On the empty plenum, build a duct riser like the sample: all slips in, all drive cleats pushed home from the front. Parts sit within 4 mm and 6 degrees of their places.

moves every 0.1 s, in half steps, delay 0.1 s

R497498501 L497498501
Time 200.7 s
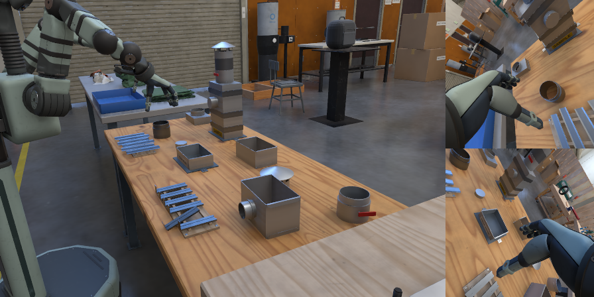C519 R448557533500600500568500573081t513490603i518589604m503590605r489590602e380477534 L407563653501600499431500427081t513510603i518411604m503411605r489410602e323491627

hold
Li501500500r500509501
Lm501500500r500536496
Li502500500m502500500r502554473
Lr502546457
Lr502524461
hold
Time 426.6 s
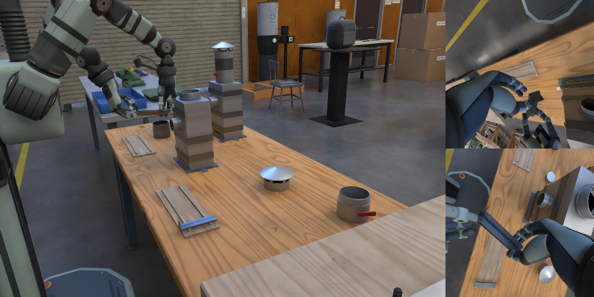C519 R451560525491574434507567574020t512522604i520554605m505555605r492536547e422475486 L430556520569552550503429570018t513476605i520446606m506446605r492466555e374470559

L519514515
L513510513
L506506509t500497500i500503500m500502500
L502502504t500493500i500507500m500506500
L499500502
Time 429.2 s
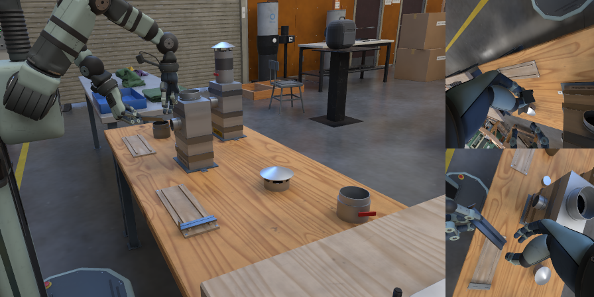C519 R454558525494578437504563578033t512516604i520561606m505561605r492535551e423475483 L430563520567556548497437577000t511468605i519458606m505455605r492466548e378473561

R530560412524484503500 L485504509470484495500r500499499
R529560414522484502500r500500501 L498504518470484495500
R531558415522482502500r500500501 L512504526470484495500e518518564
R529558417524482503500e523546412 L521504530470486495500
R529560417524482503500e520552418 L527506532468486494500
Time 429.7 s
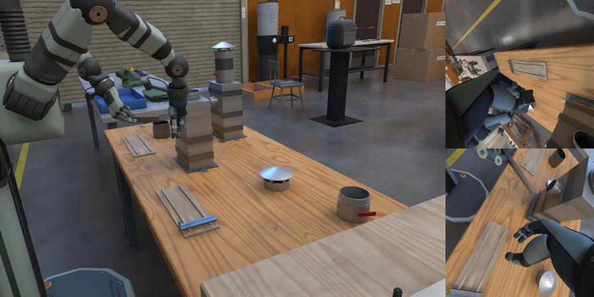C519 R464574503500590456489544589032t512516604i520561606m505561605r492534555e431482457 L428565523563566541481462591000t511468605i519458606m505455605r492464547e379475573

R531558415522484502500e515552429 L530504531468484494500
R532558413522484502500e514552438 L529504533470484495500
R532558413522482502500e512554448 L527504532470486495500
R533558414522482502500 L527504532470486495500t504487495i500503498r500499500
R531558418522484502500 L530506531473486494500
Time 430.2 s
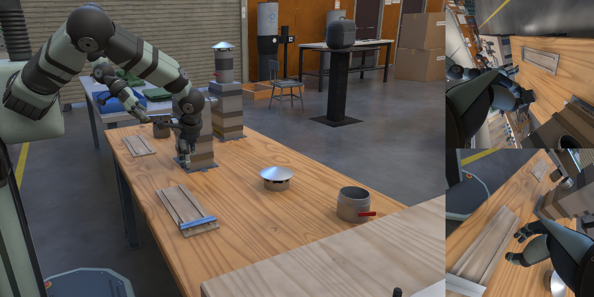C519 R474591479502597477473523593032t512516604i520561606m505561605r492534555e435496437 L436567532561573529466491594000t511468605i519458606m505455605r492464547e382484593

R530556420522484502500 L532506528482490495500
R529554421521484501500 L531506522489496498500
R524544437518488502500 L522504514
R515530458511492502500 L508502505
R506516475506494499500
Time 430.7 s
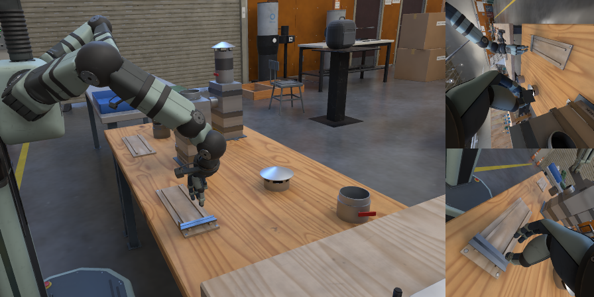C519 R482607459501600497459503591032t512516604i520561606m505561605r492534555e440512431 L445569538561576523459506591000t512469604i520458605m505455605r492463547e382494605

R501504491503498499500
hold
R497498501500500500500
hold
hold
L500498500494488494500
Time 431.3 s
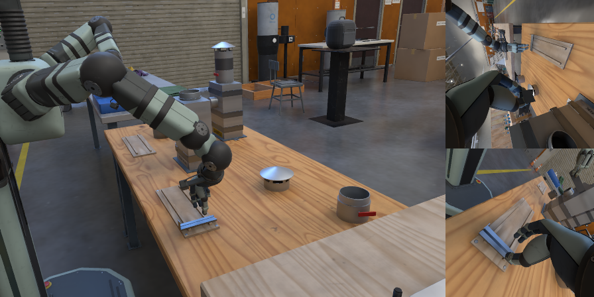C519 R484609455501600501457500590032t512516604i520561606m505561605r492534555e441516431 L445569539561576523459506591000t512469604i520458605m505455605r492463547e382494605

L504496500488478490500
L506498502488480490500
L508498503489484491500
L507498504493490496500
L504498505
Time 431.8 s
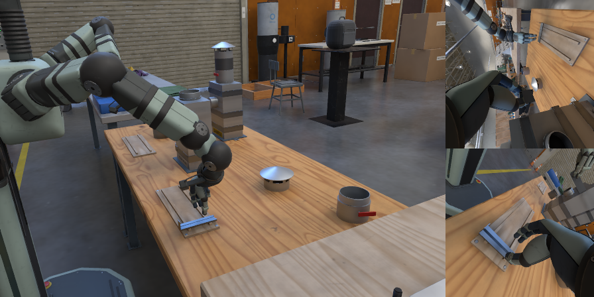C519 R484610455501600501457500590032t512516604i520561606m505561605r492534555e441516431 L447569539563573525447517583000t512469604i520458605m505455605r492463547e385495603

hold
Lt505486496i498503498m499504498
hold
hold
L499498502
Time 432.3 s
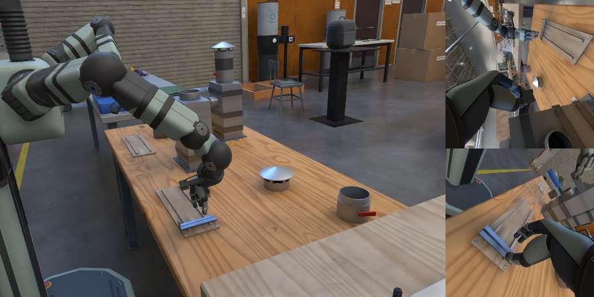C519 R484609455501600500457500590032t512516604i520561606m505561605r492534555e441516431 L448569539563574525446518582000t512469605i519458606m505455605r492463547e385495603

L500498504499502497500
L500498504
L502498504
L503498502
L497500501
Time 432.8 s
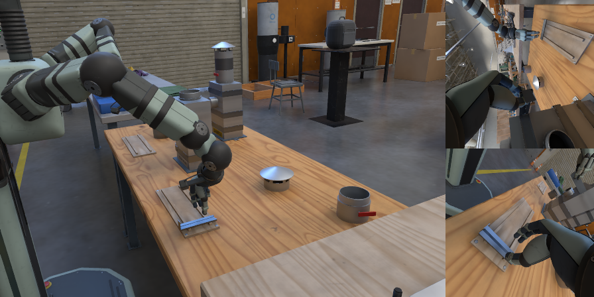C519 R484609455501600500457500590032t512516604i520561606m505561605r492534555e441516431 L448568540564573525447519583000t513468605i519457606m505455605r492463547e385496604

hold
Lt503486495i500504498
L497498501
hold
hold
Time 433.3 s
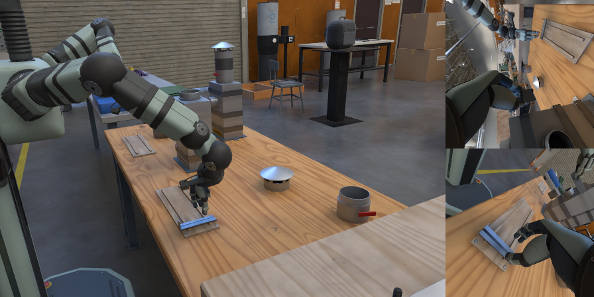C519 R484609455501600500457500590032t512516604i520561606m505561605r492534555e441516431 L448569540564573525447519583000t513468605i520457606m505455605r492463547e385496604

L494498498503504502500
L492498497508506505500
L494496498507504504500
L497496501503502502500
hold
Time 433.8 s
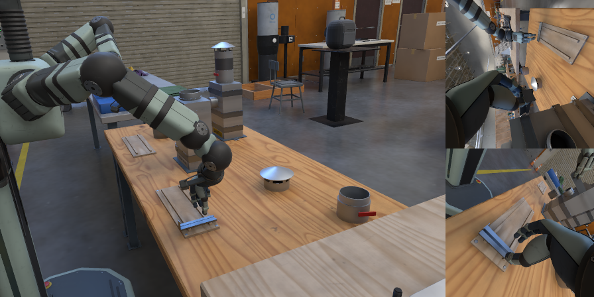C519 R484609455501600500457500590032t512516604i520561606m505561605r492534555e441516431 L448568539563574526449514585000t513468605i520457606m505455605r492463547e384494603

hold
Lt502486495
hold
hold
L499500502503498499500
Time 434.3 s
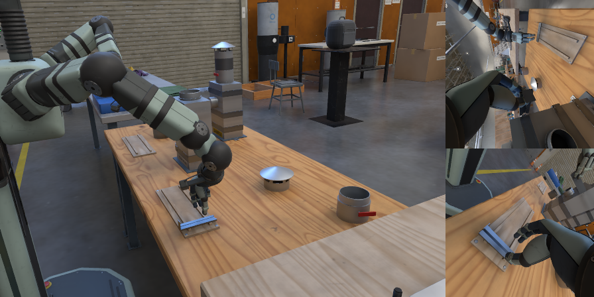C519 R484609455501600500457500590032t512516604i520561606m505561605r492534555e441516431 L448568539562574526449513585000t513468605i520457606m505455605r492463547e384494603

L502500504
L502500504503498499500
L502500504
L502498504
L501498503
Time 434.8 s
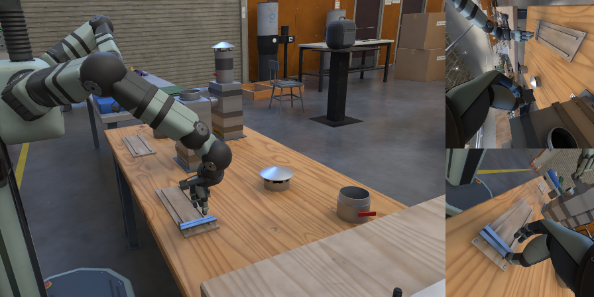C519 R484609455501600500457500590032t512516604i520561606m505561605r492534555e441516431 L449569540562573528448511585000t512468605i520457606m505455605r492463547e385493601

L502498504502498501500
L504498505
L505498503
L506498506
L506498506
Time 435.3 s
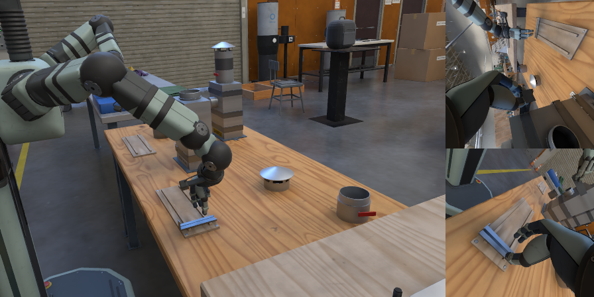C519 R484609455501600501457500590032t512516604i520561606m505561605r492534555e441516431 L451569541561573529447510584000t512468605i520457606m505455605r492463547e385493601

L506498506
hold
L499498502
hold
Li498504498m500503499
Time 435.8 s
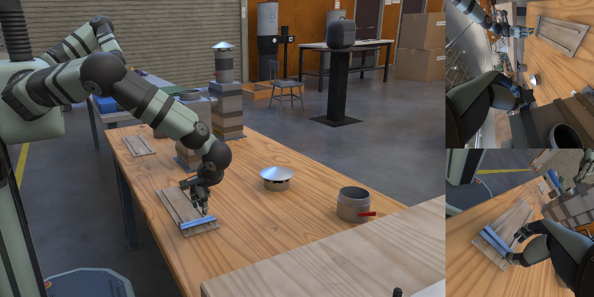C519 R484609455501600500457500590032t512516604i520561606m505561605r492534555e441516431 L452568542561573529447510584000t512468605i520458606m505455605r492463547e385494602

hold
hold
R496510500 L508500505497500498500
R496524500 L520500510495500497500
R497532501 L528500516496498495500
R497536501 L532498516
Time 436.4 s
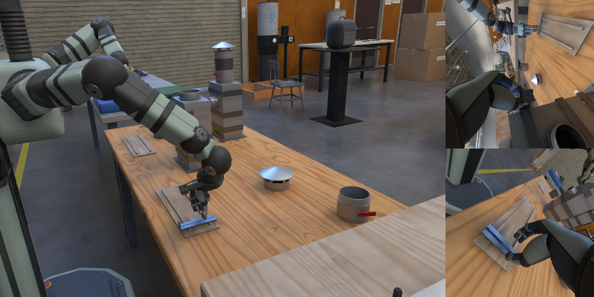C519 R484613455501600500457500590032t512516604i520561606m505561605r492534555e441518431 L456569543562573528447513584000t512468605i519457606m505454605r492463547e385495604

R496530500 L529498514497500498500
R497518501t500502500i500497500m501498500 L521496511t501489497i500503499m500503499
R496508502t500505500i500494500m501495500 L509496508t500496499i500501500m500501500
Ri500494500 Lt500501500i500499500m500499500
Rt500505500i500493500m500495500
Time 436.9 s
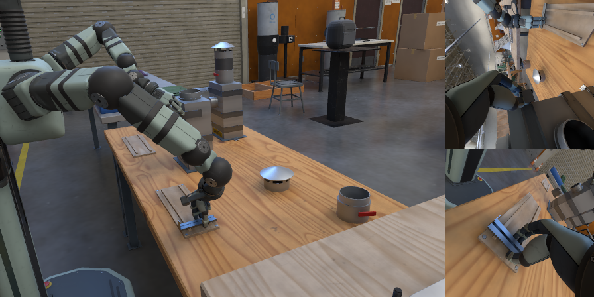C519 R483619455501600500457500590029t512518604i520559606m505560605r492534555e443523432 L462569546563573527447515583000t512469605i520457606m505454606r492463547e385498605

R497498501t500504500i500493500m500495500 Lt500501500m500499500
Rt500499500i499499500m500494500 Li500498501m500498500
Rt501507498i499495498m499497498 L497496501t501502499i500495501m500496500
Rt502516496i498493497m499495497r500500498 L496486500t501505499i500493500m500493500r500501502
Rt503523493i499490496m499493496 L494476498t501507499i500485499m500493500r500501504e493490500
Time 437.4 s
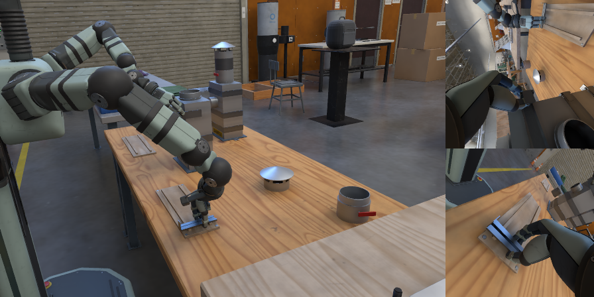C519 R483619455501600500457500590023t512519605i520554606m506554606r492534555e443523432 L462568546563573527447515583005t512471605i519457606m505452606r492463547e385498605

Rr500500497 L489470498t500505500i500490499m500496500r500501504e490486501
Rt502521494i499489497m500492497 L480470494t500501500i501494500r500501505e490482496
Rr500500498 L461482480r500501504e494480487
Rr500500498 L447500468t500498500i501501500r500501504e502484478
L460520474e513498480
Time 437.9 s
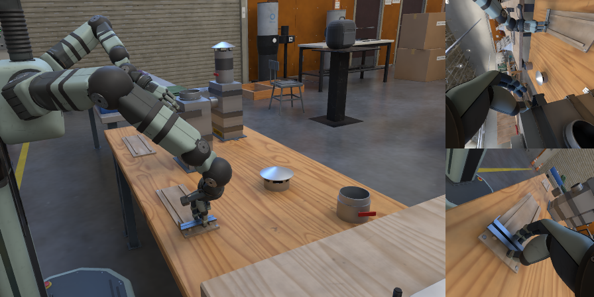C519 R483620455501600500457500590020t512521604i521554606m505555605r492534552e443523432 L457562544563573527447515583018t512476605i520446606m505446606r492465553e382493604

Rr500500498 L479532489e520516491
L494530501e516520501
Rr500500498 L504516505e511516502
L513506509e506516506
L521500511
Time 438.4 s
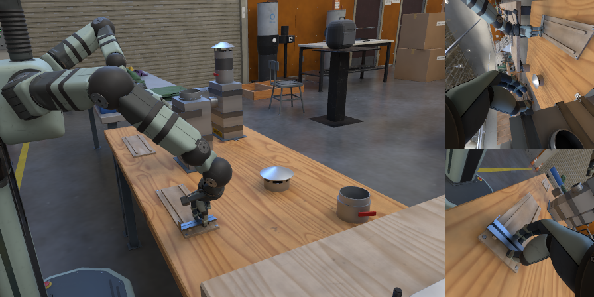C519 R483620455501600500457500590020t512521604i521554606m506555605r492534549e443523432 L453568541563573527447515583017t512475605i520446605m505446606r492466555e386495602

Rr500501499 L530498517
L535498520
L533498519
L526498514
Rr500501499 L518498509
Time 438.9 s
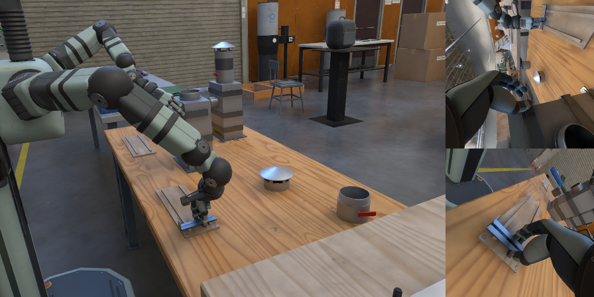C519 R483620455501600500457500590020t512521604i521554606m506555605r492535548e443523432 L462569545563573527447515583017t512475605i520446605m505446606r492466555e386498604

L510498506
L502498504
L501498503
hold
hold
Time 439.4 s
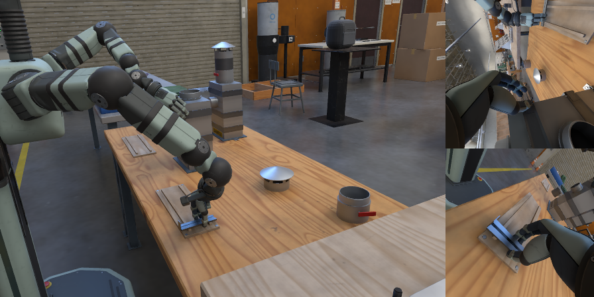C519 R483619455501600500457500590020t512521604i521554606m506555605r492536547e443523432 L465568546563573527447515583017t513475605i520446605m505446606r492466555e386499605

hold
R497480501 L481490493t500501500i500499500
R496460502502500501500 L463482484498502499500
R489442514506502502500 L452484472489508495500e488504519
R482434529512504503500 L445492463479514492500e489528536
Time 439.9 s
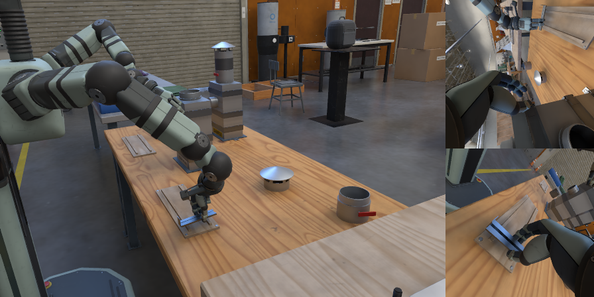C519 R483614456500600502457499590020t512521604i521554606m506555605r492536547e442520432 L460566543564572525448517584018t512476605i520446605m505446606r492466555e385497604

R471440553522504507500 L444500457475520491500e492546542
R462448571530506509500 L444506454470522491500
R459452576531508511500 L445506453469522489500
R458454577533508512500 L446504454470522491500
R458454577533506512500 L446502454471522489500
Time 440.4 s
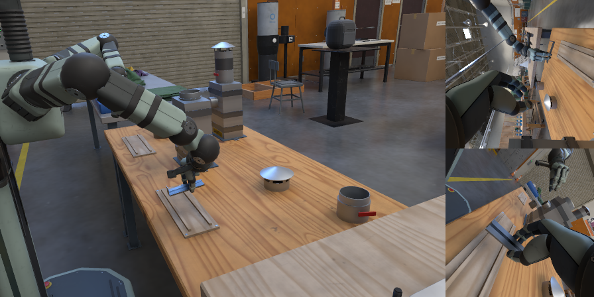C519 R475600471495597522462477590020t512521604i521554606m506555605r492536547e435516423 L447567531572570497464540585018t512476605i520445605m505446606r492466555e383510615

R458454577534506510500 L450502459471520489500
R458454577534508510500 L461502468477516492500
R457454579533508512500 L470502476483512494500
R456456576533508512500 L481502485490506496500
R456456576532508509500 L492500495497502498500
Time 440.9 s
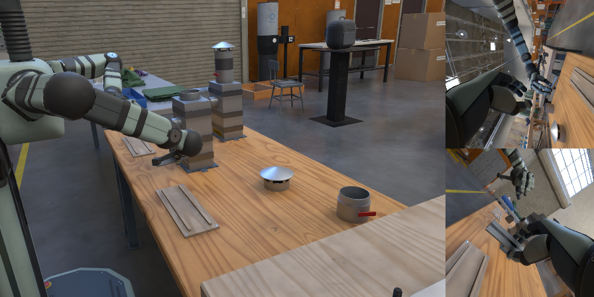C519 R463586496487583555473444578020t512521604i521554606m506555605r492536547e429524414 L435568520574560470482561577018t512476605i520445605m505446606r492466555e383529620

R460456574532508509500
R460460570531506511500
R466468557525506509500
R476476542518504505500
R485486524511502502500
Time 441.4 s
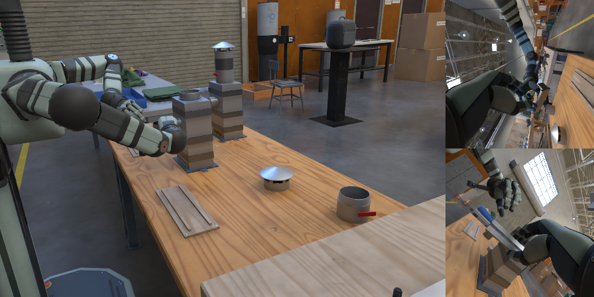C519 R453575514485564575484423562020t512521604i521554606m506555605r492536547e430529415 L435568520574560469483561577018t512476605i520445605m505446606r492466555e383531620

R491494511
hold
hold
hold
L500508496499500494500
L508518491498500489500
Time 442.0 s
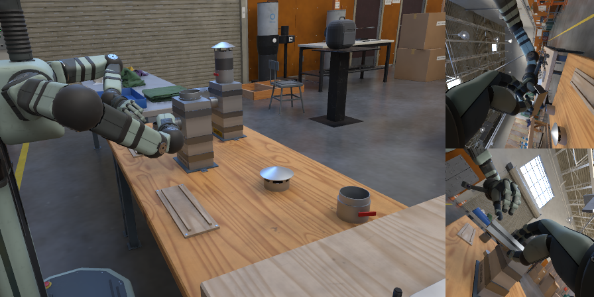C519 R452574516485562577485421560020t512521604i521554606m506555605r492536547e431530416 L435568519575559469483562577018t512476605i520445605m505446606r492466555e383531620

L516522489499500490500
L522524488500500493500
L524522489
Rt504521493i497489496 L521518490
L516510494
